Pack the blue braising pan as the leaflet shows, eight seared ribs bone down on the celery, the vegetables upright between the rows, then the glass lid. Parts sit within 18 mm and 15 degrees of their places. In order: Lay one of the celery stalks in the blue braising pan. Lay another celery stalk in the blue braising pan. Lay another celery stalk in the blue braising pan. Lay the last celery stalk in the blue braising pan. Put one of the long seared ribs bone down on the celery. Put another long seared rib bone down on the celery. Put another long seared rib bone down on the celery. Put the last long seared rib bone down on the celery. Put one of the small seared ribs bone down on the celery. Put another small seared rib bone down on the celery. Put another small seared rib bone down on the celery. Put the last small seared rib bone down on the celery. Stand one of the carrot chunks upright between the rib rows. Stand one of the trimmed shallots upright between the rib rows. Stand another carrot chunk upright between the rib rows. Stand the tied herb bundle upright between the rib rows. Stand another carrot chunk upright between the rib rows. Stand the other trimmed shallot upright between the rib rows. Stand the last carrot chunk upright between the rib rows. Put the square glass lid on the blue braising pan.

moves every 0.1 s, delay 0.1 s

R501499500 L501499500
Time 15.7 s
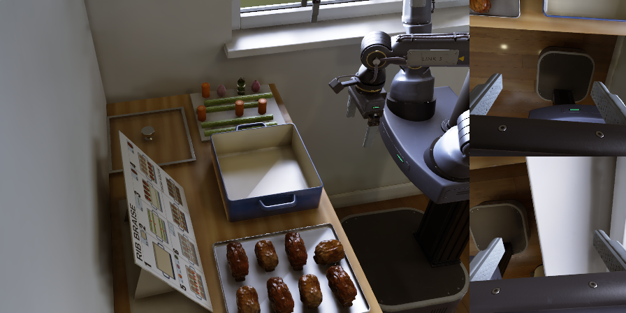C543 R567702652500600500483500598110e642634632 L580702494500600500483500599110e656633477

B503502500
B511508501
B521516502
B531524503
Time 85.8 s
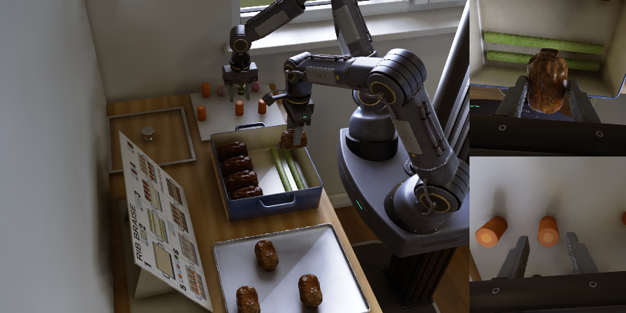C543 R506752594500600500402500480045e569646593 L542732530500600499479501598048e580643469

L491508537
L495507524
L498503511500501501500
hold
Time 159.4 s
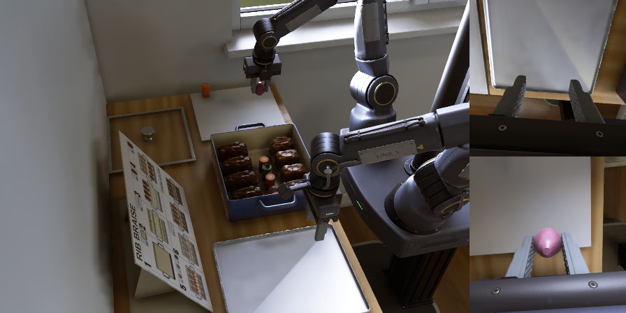C543 R522735577496598518598500520032e587633578 L547725433500600500480500598052e618635424

R501500435
R501501435e478502483
R501504439
R501508446
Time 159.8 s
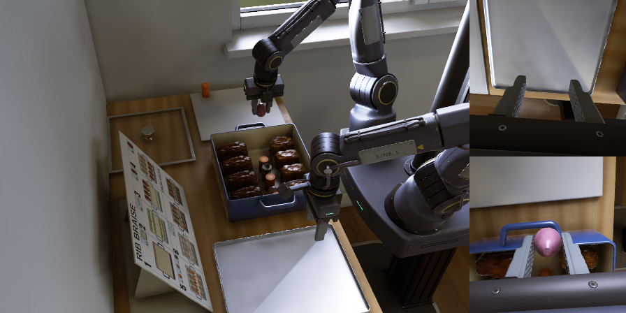C543 R522736549496598518598500520032e578634571 L547725433500600500480500598052e618635424

R500509460
R500507474
R501504488
R501501497
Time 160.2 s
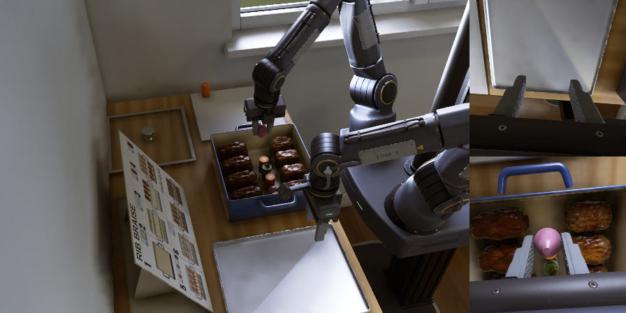C543 R521739534496598518598500520032e573635564 L547725433500600500480500598052e619635424

hold
hold
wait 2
R500499502
hold
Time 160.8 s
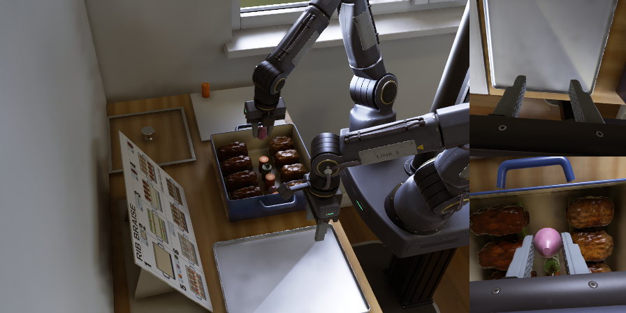C543 R521739534496598517598500520032e573635564 L547725433500600500480500598052e619635424

hold
hold
R502509500
R502519500
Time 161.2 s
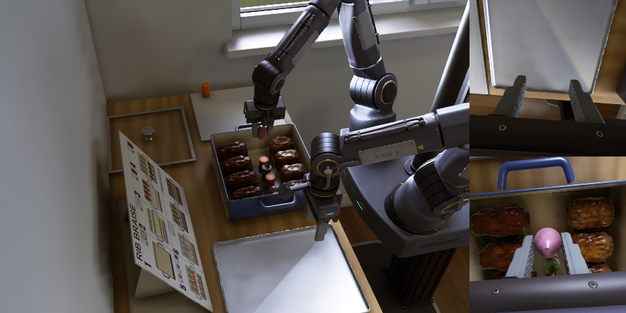C543 R521741534496598517598500520032e572635563 L547725433500600500480500598052e618635424

R501531500
R501539500
R501541501
R501538501
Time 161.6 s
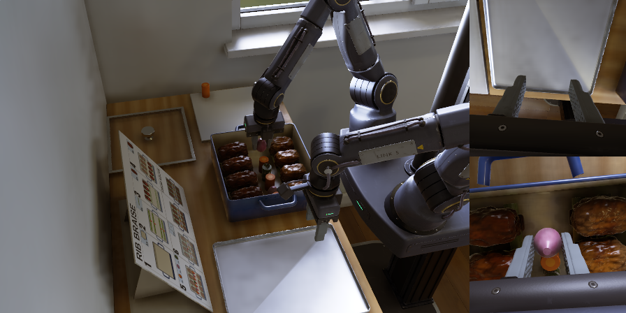C543 R521756534496598518598500520032e563639557 L547725433500600500480500598052e618635424

R501530500
R501519500499500500510
R501509500499500500505
hold
